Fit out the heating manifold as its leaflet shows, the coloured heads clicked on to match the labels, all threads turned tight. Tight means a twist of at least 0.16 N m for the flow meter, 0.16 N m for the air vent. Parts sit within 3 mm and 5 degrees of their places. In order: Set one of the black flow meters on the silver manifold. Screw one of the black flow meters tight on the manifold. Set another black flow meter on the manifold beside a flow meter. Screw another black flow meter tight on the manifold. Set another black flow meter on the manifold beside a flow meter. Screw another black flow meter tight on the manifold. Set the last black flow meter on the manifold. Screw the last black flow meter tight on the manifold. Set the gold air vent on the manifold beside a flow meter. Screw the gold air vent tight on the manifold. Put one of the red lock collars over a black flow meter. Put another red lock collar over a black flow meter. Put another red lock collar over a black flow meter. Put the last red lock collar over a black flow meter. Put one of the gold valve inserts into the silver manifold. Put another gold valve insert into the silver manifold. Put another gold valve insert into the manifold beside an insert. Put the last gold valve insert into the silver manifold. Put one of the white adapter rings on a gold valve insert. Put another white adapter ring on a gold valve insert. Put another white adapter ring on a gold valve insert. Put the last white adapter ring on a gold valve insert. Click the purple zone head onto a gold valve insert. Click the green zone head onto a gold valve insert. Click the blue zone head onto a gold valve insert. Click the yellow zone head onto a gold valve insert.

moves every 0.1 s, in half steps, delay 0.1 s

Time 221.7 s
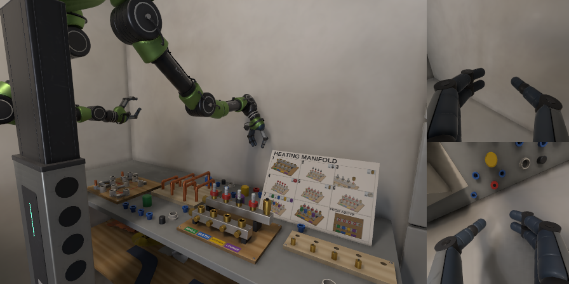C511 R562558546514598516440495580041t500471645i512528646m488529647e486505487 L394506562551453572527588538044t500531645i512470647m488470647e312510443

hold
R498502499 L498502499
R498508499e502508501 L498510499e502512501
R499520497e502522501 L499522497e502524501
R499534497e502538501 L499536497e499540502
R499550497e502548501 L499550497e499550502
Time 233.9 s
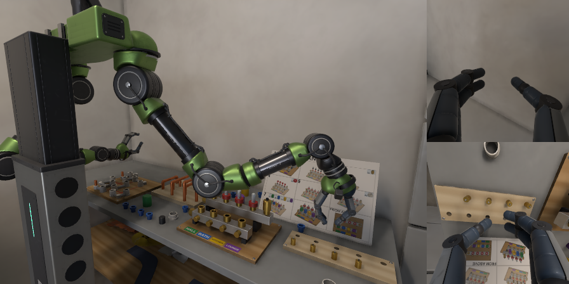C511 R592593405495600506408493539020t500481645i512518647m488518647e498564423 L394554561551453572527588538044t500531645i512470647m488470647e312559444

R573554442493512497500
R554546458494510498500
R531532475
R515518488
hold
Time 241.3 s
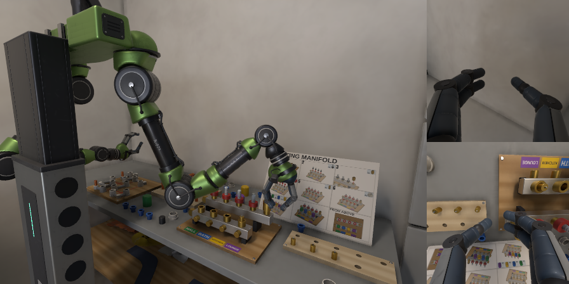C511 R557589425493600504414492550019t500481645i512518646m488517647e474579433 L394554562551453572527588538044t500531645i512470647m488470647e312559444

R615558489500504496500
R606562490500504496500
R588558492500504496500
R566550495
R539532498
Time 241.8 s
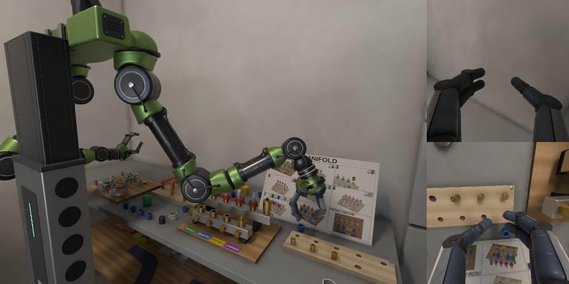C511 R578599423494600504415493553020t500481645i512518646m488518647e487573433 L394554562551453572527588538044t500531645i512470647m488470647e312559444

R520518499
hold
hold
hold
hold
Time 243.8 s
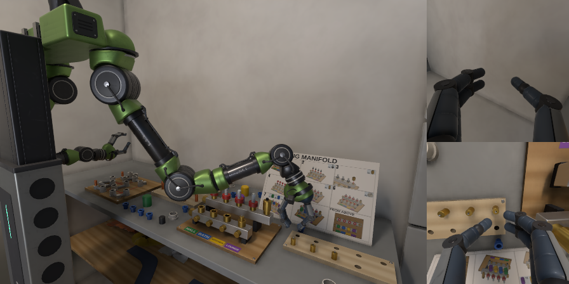C511 R568604421496600503415494553020t500481645i512518646m488518647e473571431 L377554560550453573527588538044t500531645i512470647m488470647e296559442

hold
hold
hold
hold
R497518497
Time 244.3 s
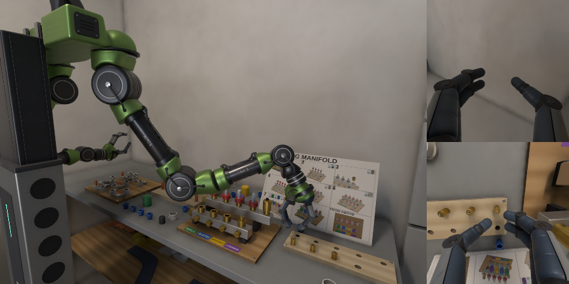C511 R568604421495600503416494553020t500481645i512518646m488518647e473571431 L378554560551453573527588538044t500531645i512470647m488470647e296559442

R498538495498502499500
R496556494
R495558496t500504500i500496500m500496500
R496550499m500495500
R496538499t500504500i500495500m500495500
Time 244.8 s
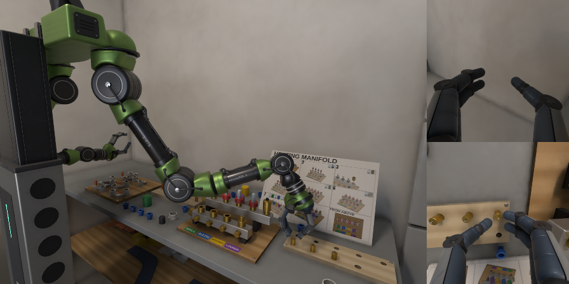C511 R568612420495600503416495554017t500483645i512516646m488517647e472572431 L378554560551453573527588538044t500531645i512470647m488470647e296559442

R498524499t500504500i500495500m500495500
R498512499t500507497i500494498m500494498
Rt500519491i500486494m500486494
Rt500527484i500479489m500478489
Rt500524486i500480490m500480490
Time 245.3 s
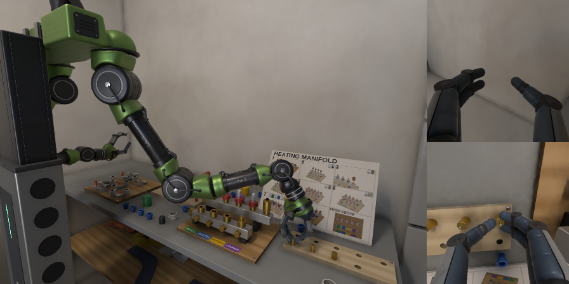C511 R568616420496600503416495554004t500490643i512511646m488510646e471573431 L378554560551453573527588538044t500531645i512470647m488470647e296559442

Rt500521488
Rm500481491
Rt500520490
R497496501
hold
hold
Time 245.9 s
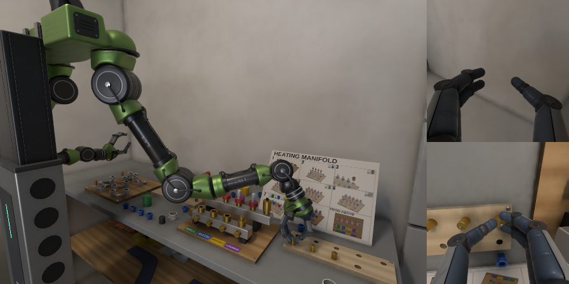C511 R568617420496600503416495554002t500491643i512511645m488510645e470573431 L378554560551453573527588538044t500531645i512470647m488470647e296559442

Rt500520490i500481491m500482491
Rt500519490
Ri500482491
Rm500483492
hold
R496486500
R496466500
R494448500
R489436500t500518491
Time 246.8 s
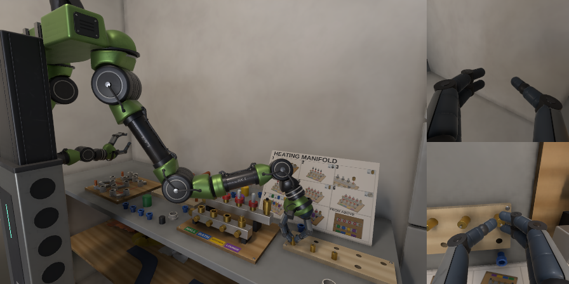C511 R568615420496600503416495554002t500491643i512510645m488510645e470573431 L378554560551453573527588538044t500531645i512470647m488470647e296559442

R477432500
R455432500
R428430505
R401428512
R381428522
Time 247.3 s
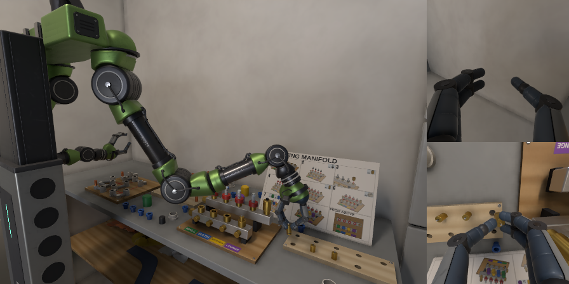C511 R563603420496600503416495554002t500491643i512510645m488510645e468574431 L378555560551453573527588538044t500531645i512470647m488470647e296559442

R371430531501500503500
R364438539
R363446547
R360456555
R362464562502500505500
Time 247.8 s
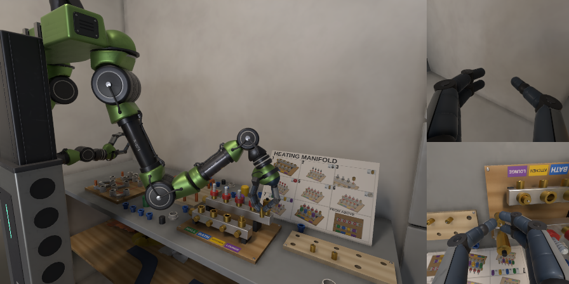C511 R539590426496600503416495554002t500491643i512510645m488510645e454580433 L377554560550453573527588538044t500531645i512470647m488470647e296559442

R362474568
R362482572
R363492575
R366500578
R370512580
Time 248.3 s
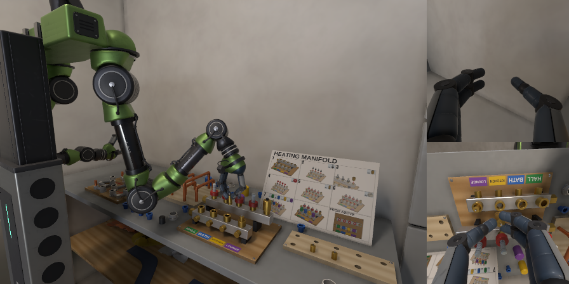C511 R513585439495600504416494554002t500491643i512510645m488510645e437584435 L377554560550453573527588538044t500531645i512470647m488470647e296559442

R380524577501500503500
R398534567
R426538549503500503500
R454536532
hold
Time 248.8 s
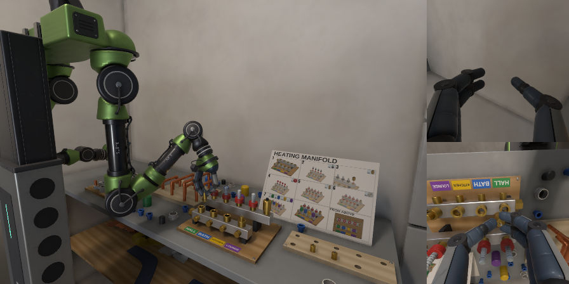C511 R491589453494600504416493554002t500491643i512510645m488510645e419585430 L377555560550453573527588538044t500531645i512470647m488470647e296559442

hold
Rt500517492
R497502501
hold
hold
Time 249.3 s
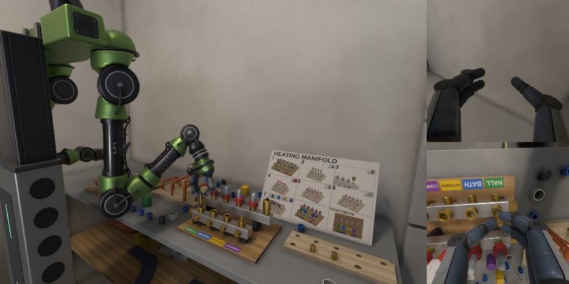C511 R489592455493600505416492554003t500490643i512510645m488510645e416585428 L377554560551453573527588538044t500531645i512470647m488470647e296559442

R502510501501500503500t500517492
R504522500500500504500
R504536500500502506500m500484492
R503544499t500516492
R500542500
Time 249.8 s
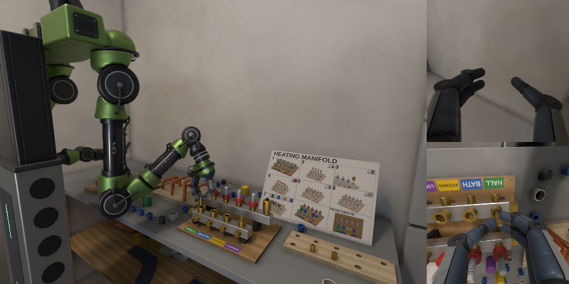C511 R489595455491599505416490554003t500490643i512510645m488510645e415585428 L377554560551453573527588538044t500531645i512470647m488470647e296559442

R500538500500500500500
R500524500
hold
hold
hold
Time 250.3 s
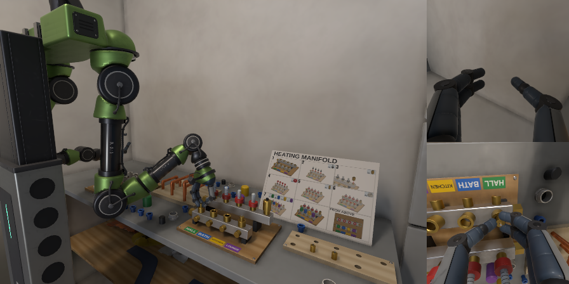C511 R489601455491599505417489555003t500490643i512510645m488509645e413585427 L377554560551453573527588538044t500531645i512470647m488470647e296559442

hold
Rt500509496i500491496m500491496
R500500500t500499500i500499500m500499500
Rt500498500i500501500m500501500
R500496500t500497500i500503500m500503500
R501480498t500498500i500503500m500503500
R508456496
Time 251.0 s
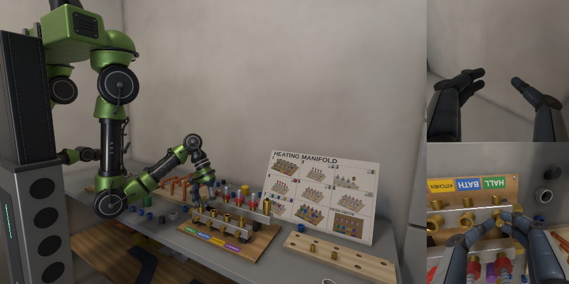C511 R489601455491599505417489555008t500487644i512513646m488512646e413585427 L377555560551453573527588538044t500531645i512470647m488470647e296559442

R528432487t500499500m500502500
R554420475t500499500i500502500m500503500
R584424459t500497501i500503500m500504500
R608436446499500497500t500496502i500503501m500503501
R626454438m500502501
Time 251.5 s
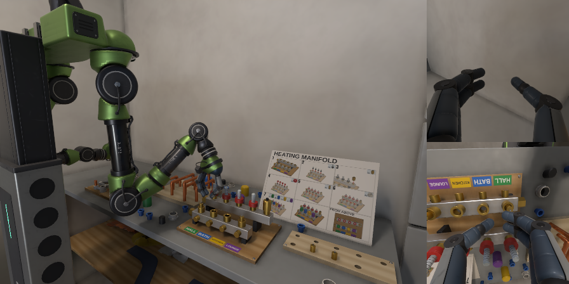C511 R496590452491599505417489554013t500485644i512515646m488515646e424585433 L377554560551453573527588538044t500531645i512470647m488470647e296559442

R633468434i500502501
R636482433t500498500m500501500
R637492431497500497500t500499500
R638500432
R638506432498500495500
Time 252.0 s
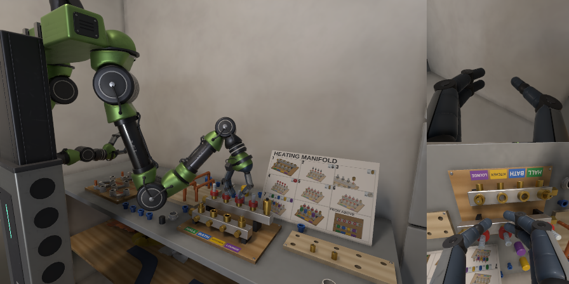C511 R524584439491600505417490554019t500481645i512518647m488518646e447582436 L377554560551453573527588538044t500531645i512470647m488470647e296559442

R638514434
R636518433
R635524435498500495500
R635530435
R633538436498500495500
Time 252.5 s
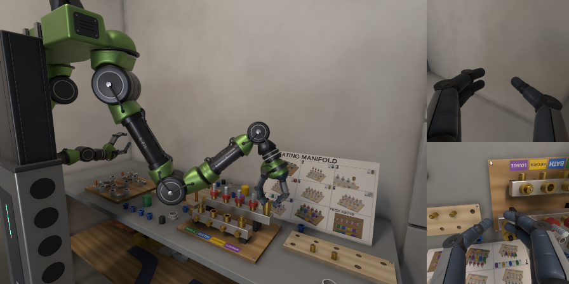C511 R551587426492600504417492555020t500481645i512518647m488518646e465576433 L378554560551453573527588538044t500531645i512470647m488470647e296559442

R630546437
R624554442
R614564446500500496500
R587566460
R559564473
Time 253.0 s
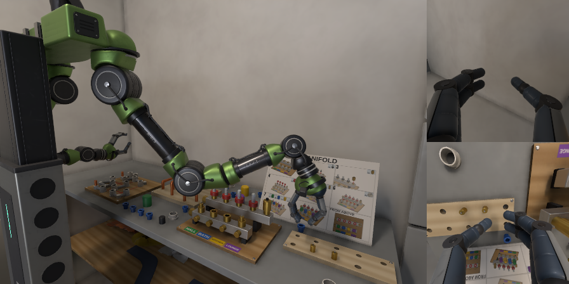C511 R575597414493600503416493555020t500481645i512518647m488518646e481566428 L378554560551453572527588538044t500531645i512470647m488470647e296559442

R531546486500500496500
hold
hold
R499502502499500497500
hold
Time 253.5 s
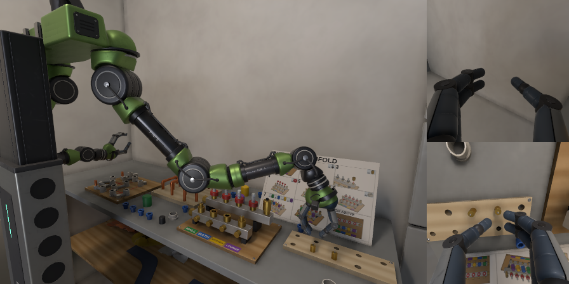C511 R581604411495600503416494555020t500481645i512518647m488518646e485562427 L378555560551453573527588538044t500531645i512470647m488470647e296559442

hold
R497520501
R496540500501500498500
R494556500
R496558499t500504500i500496500m500496500
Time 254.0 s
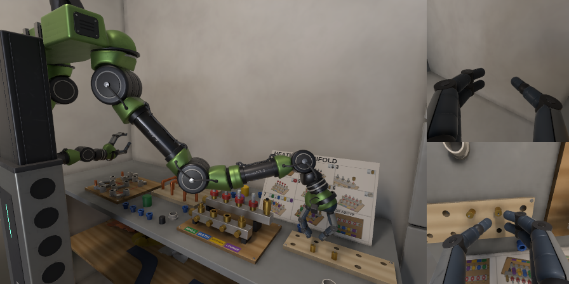C511 R581607412495600503416495555020t500481645i512518647m488518646e484563427 L378554560551453573527588538044t500531645i512470647m488470647e296559442

R496552499t500505500i500495500
R498540499t500505500i500495500m500495500
R497526501t500504500i500496500m500495500
Rt500507497i500494498m500494498
Rt500517492i500487495m500487495
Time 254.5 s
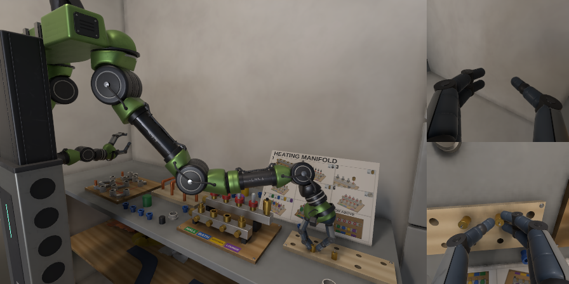C511 R581616411496600503416495555009t500487645i512513647m488513647e483564427 L378554560551453573527588538044t500531645i512470647m488470647e296559442

Rt500522488i500482492m500483492
Rt500519491i500484493m500486494
Rt500517492m500486494
Rt500516492m500487494
Rt500515493
hold
Rt500514493i500485493m500488495
hold
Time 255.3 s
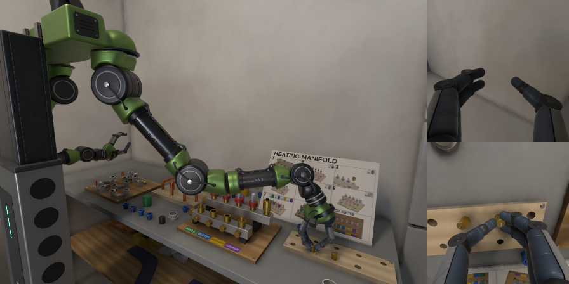C511 R581617411496600503416495555003t500491643i512511646m488510645e483564427 L378554560551453573527588538044t500531645i512470647m488470647e296559442

R498496499
R498478499
R496456500
R483426506
R463404514
R435398527
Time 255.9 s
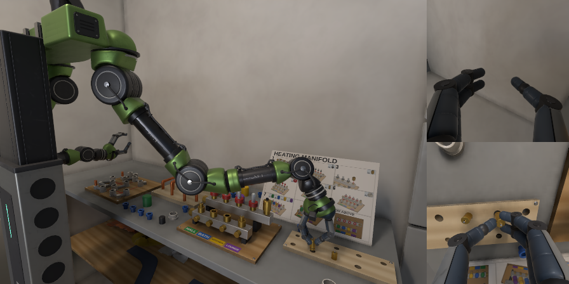C511 R580610412496600503416495555003t500490644i512511646m488510645e483564427 L378554560551453573527588538044t500531645i512470647m488470647e296559442

R409404539
R388422550
R373438555501500503500
R366454557
R363464560
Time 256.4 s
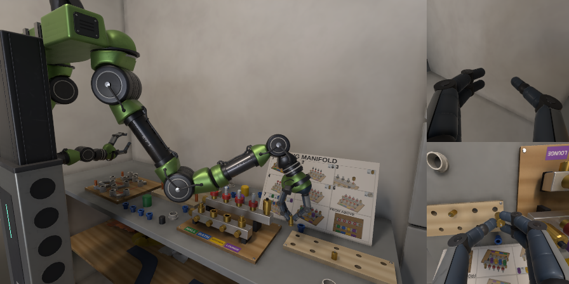C511 R562594420497600503416496555003t500490644i512511646m488510645e472572430 L377555560550453573527588538044t500531645i512470647m488470647e296559442

R361474559500500504500
R358480560
R358486560502500505500
R357490562
R357496562
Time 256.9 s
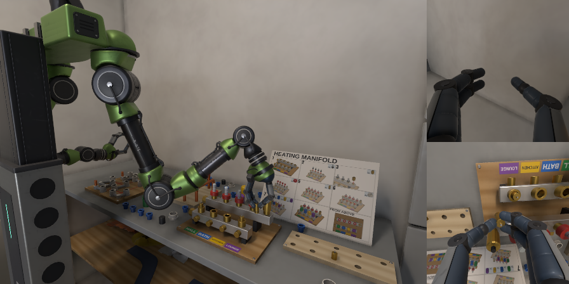C511 R536590431496600503416495555003t500490643i512511646m488510645e454580434 L377554560550453573527588538044t500531645i512470647m488470647e296559442

R358500560
R361506557
R368512556t500513494
R391516547
R417520535
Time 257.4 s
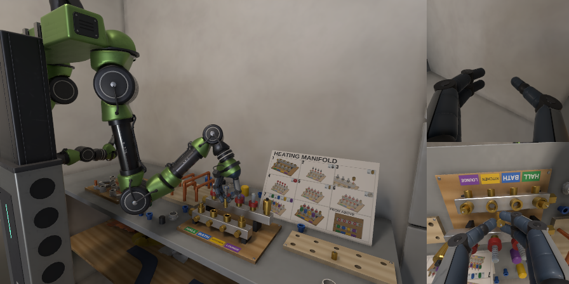C511 R512590442495600504416494555003t500490644i512511646m488510645e433585434 L377554560550453573527588538044t500531645i512470647m488470647e296559442

R447516521501500503500
hold
hold
hold
hold
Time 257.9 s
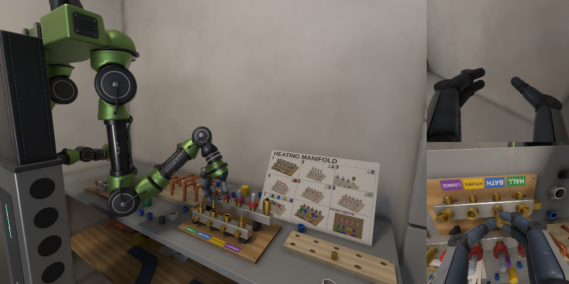C511 R501593446494600504416493554003t500490644i512511646m488510645e423585432 L377554560551453573527588538044t500531645i512470647m488470647e296559442

hold
hold
R500500500
R500502500
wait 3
R500506500502500505500
R500516500504498508500
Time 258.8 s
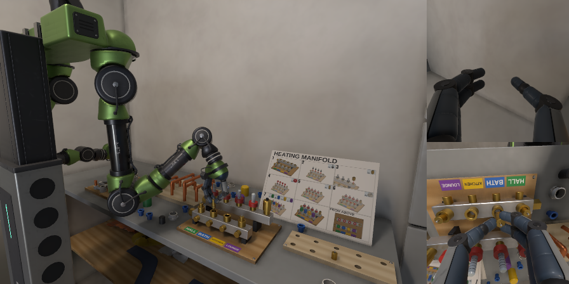C511 R501593446494600504416492554003t500490644i512511646m488510645e423585432 L377554560551453573527588538044t500531645i512470647m488470647e296559442

R500528500
R500538500
R500540500
R498536499
R498526499t500512495i500484493
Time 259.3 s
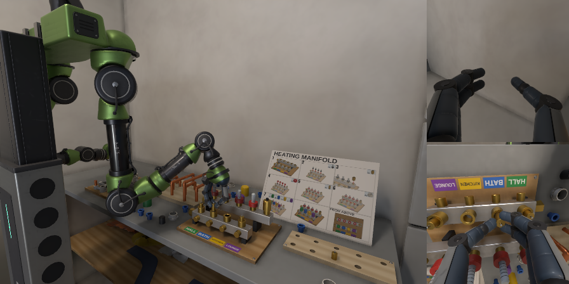C511 R502599446490599506416489554003t500490644i512511646m488510645e421585432 L377555560551453573527588538044t500531645i512470647m488470647e296559442

hold
hold
hold
hold
R500502500t500506498i500492497m500494498
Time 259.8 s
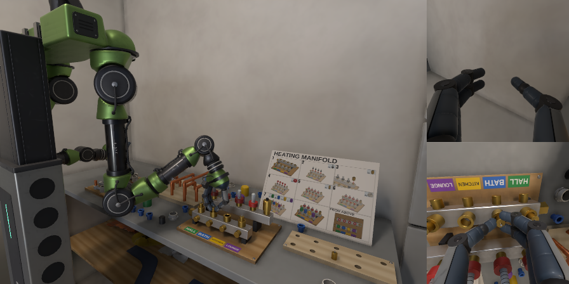C511 R502601446491599506416489554003t500490644i512511646m488510645e420585431 L377555560551453573527588538044t500531645i512470647m488470647e296559442

R500500500t500499500i500499500m500499500
Rt500498500i500501500m500501500
R500496500t500497500i500502500m500503500
R500478500t500497500i500504500m500504500
R501456498
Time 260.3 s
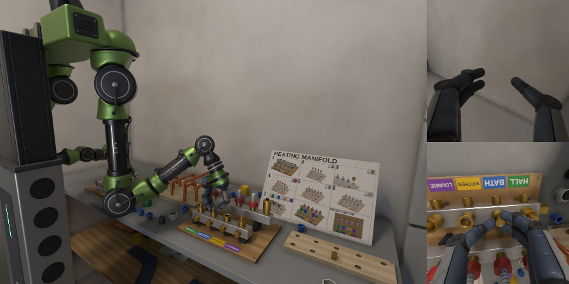C511 R502601446490599506416489554007t500488644i512513647m488512646e420585431 L377555560551453573527588538044t500531645i512470647m488470647e296559442

R510448495t500498500
R525454486t500497501i500502500m500502500
R560468471t500497501i500502500m500502500
R596480455t500497501m500503500
R622492441498498499500t500497501
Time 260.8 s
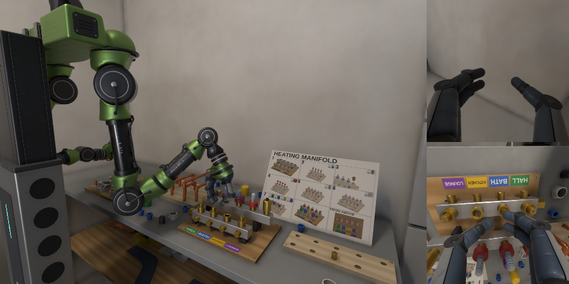C511 R507593444490599506416489554016t500484645i512517647m488516646e427585433 L377554560551453573527588538044t500531645i512470647m488470647e296559442

R635498435499496497500
R638504432
R638508432498496495500
R638510432498496495500
R638512432498496495500
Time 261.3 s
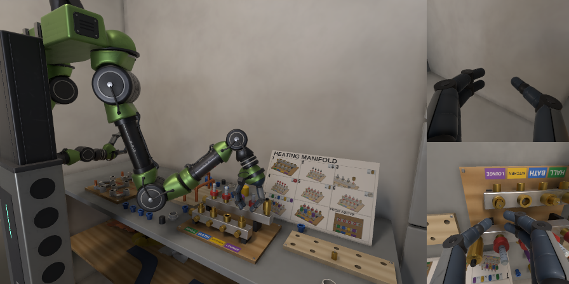C511 R530593433491599505415489552019t500481645i512518647m488518646e448582434 L378554560551453573527588538044t500531645i512470647m488470647e296559442

R638512432498496495500
R638514432498496495500
R638516434498496495500
R638516434498496495500
R638518434498496495500
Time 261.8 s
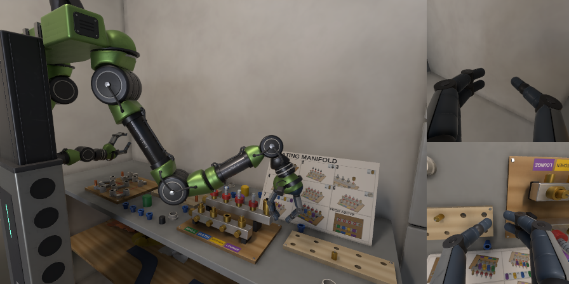C511 R560597419492600504414491550019t500481645i512518647m488518646e468574430 L378554560551453572527588538044t500531645i512470647m488470647e296559442

R638520434498496495500
R632522438498496495500
R625524440498496495500
R604524451
R577524465500498496500
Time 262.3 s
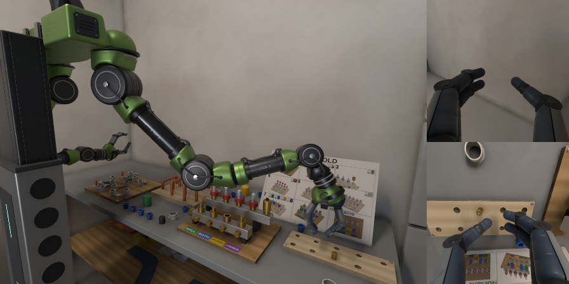C511 R586601406493600503412493547020t500481645i512518647m488518646e488559425 L378554560551453572527588538044t500531645i512470647m488470647e296559442

R544518478
R521510491
hold
hold
hold
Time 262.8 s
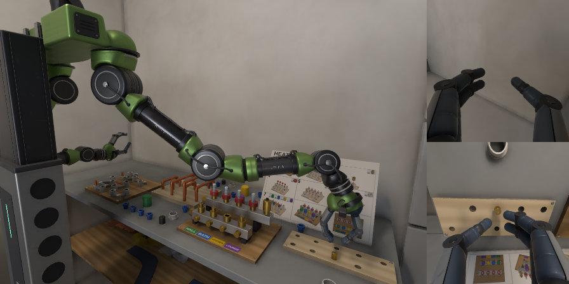C511 R594604402494600503412494547020t500481645i512518647m488518646e496550422 L378555560551453573527588538044t500531645i512470647m488470647e296559442

hold
R497518501
R496538500499500497500
R496556500
R496560500t500504500i500496500m500497501
R496552500t500505500i500495500m500496501
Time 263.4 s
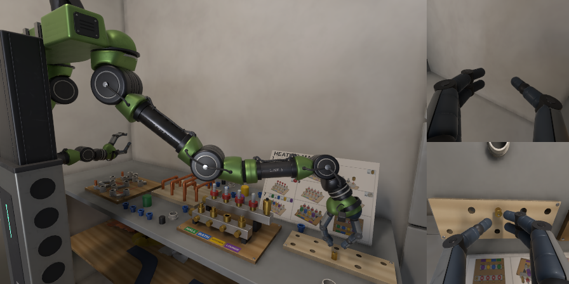C511 R594609403495600502412495547020t500481645i512518647m488518646e495551422 L378554560551453573527588538044t500531645i512470647m488470647e296559442

R497540501t500505500i500495500m500496500
R498524499t500502500i500498500
Rt500508497i500493498m500493498
Rt500517491i500486494m500486494
Rt500521489i500483492m500483493
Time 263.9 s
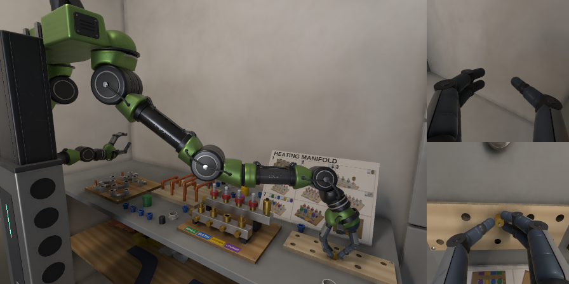C511 R594617403496600502412495547009t500487645i512512647m488513646e496551422 L378554560551453573527588538044t500531645i512470647m488470647e296559442

Rt500517491m500486494
Rt500517492i500484493m500486494
Rt500518491i500483492m500486494
Rm500485494
Ri500482492
R496494500m500485493
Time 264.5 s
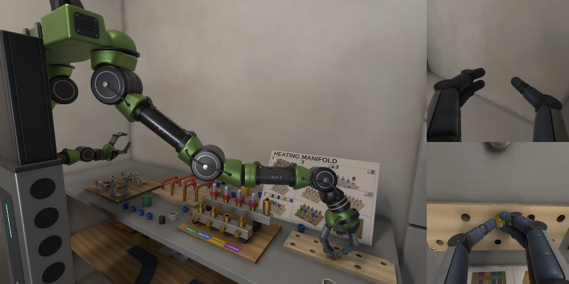C511 R594617403496600502412495547003t500491643i512511646m488510645e496551422 L378554560551453573527588538044t500531645i512470647m488470647e296559442

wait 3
R498498499
hold
Rt500517492i500483492m500486494
R498488499
R496470500
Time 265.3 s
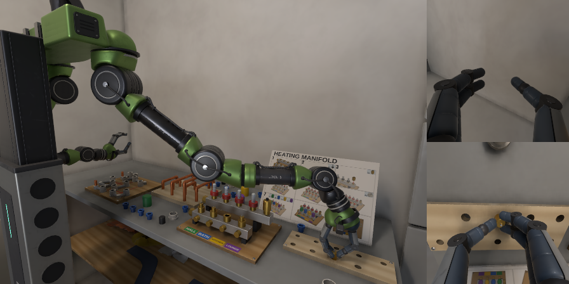C511 R594617402496600502412495547003t500491643i512511646m488510645e495551422 L378554560551453573527588538044t500531645i512470647m488470647e296559442

R490454503
R480446508t500516492i500484492m500487494
R460440517t500515493i500484493
R431434530m500488494
R404434541
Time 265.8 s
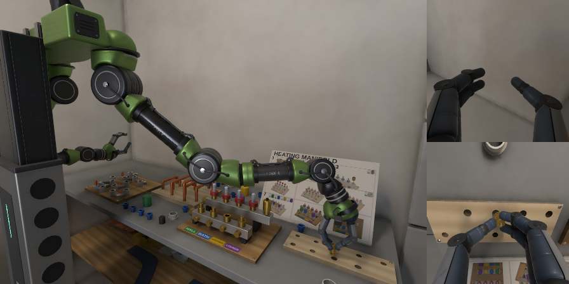C511 R593610403496600502412496547003t500490643i512511646m488510645e493554423 L378554560551453573527588538044t500531645i512470647m488470647e296559442

R386436549501500503500
R376440552
R374446553
R371450554
R370456556
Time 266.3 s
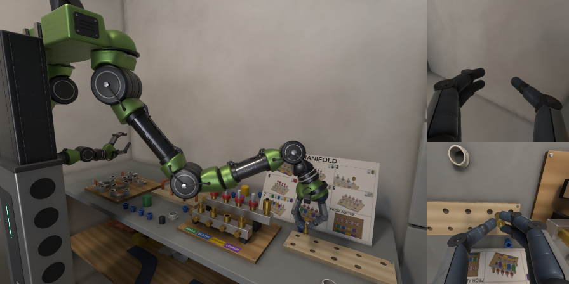C511 R572598412496600502412496547003t500490643i512511646m488510645e477568427 L377555560550453573527588538044t500531645i512470647m488470647e296559442

R368458556503500503500
R368462557
R368466557502500505500
R368472557
R366478557
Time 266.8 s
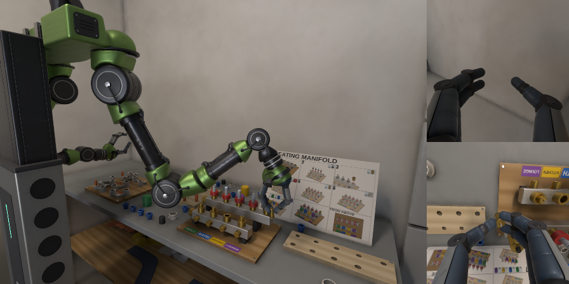C511 R547590423496600503412495547003t500490643i512511646m488510645e460578431 L377554560550453573527588538044t500531645i512470647m488470647e296559442

R365484559
R370496556
R381510552501500503500
R401524542
R432532528
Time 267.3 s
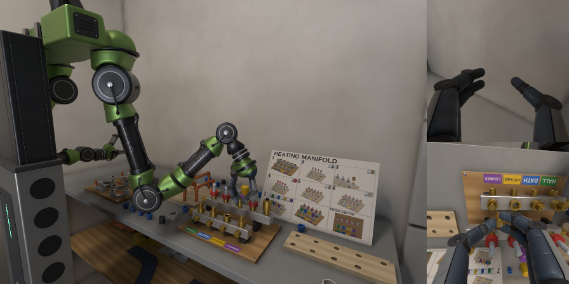C511 R522588434495600503412494547003t500490643i512511646m488510645e442584434 L377554560550453573527588538044t500531645i512470647m488470647e296559442

R460530517501500503500
hold
R492510504
R497504501
hold
